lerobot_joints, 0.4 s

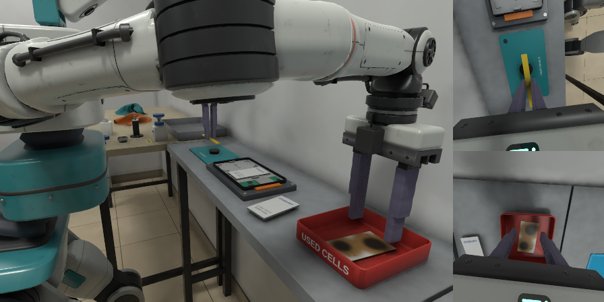R joints 103 55 -103 72 -83 90 -159, 533 -418 867, 0 0 -100, -7 -100 0, 62. L joints 100 44 -94 98 -82 92 -35, 478 214 883, 0 -1 -100, -100 -2 0, 13. Torso joints 261. Base. Camera 160 -687 1100, 37 89 -28, 92 -39 0
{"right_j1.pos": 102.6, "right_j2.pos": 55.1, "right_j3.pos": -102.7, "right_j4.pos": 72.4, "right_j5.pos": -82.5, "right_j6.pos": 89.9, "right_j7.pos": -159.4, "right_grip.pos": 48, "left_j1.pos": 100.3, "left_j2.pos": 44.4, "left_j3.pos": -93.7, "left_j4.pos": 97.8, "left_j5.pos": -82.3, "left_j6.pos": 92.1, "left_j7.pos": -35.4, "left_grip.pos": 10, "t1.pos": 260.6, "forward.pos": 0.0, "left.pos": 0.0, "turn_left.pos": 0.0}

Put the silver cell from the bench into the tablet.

{"right_j1.pos": 106.1, "right_j2.pos": 54.6, "right_j3.pos": -102.8, "right_j4.pos": 82.4, "right_j5.pos": -80.9, "right_j6.pos": 91.7, "right_j7.pos": -153.8, "right_grip.pos": 51, "left_j1.pos": 100.3, "left_j2.pos": 44.4, "left_j3.pos": -93.7, "left_j4.pos": 97.8, "left_j5.pos": -82.3, "left_j6.pos": 92.0, "left_j7.pos": -35.4, "left_grip.pos": 0, "t1.pos": 260.6, "forward.pos": 0.1, "left.pos": 0.0, "turn_left.pos": 0.0}
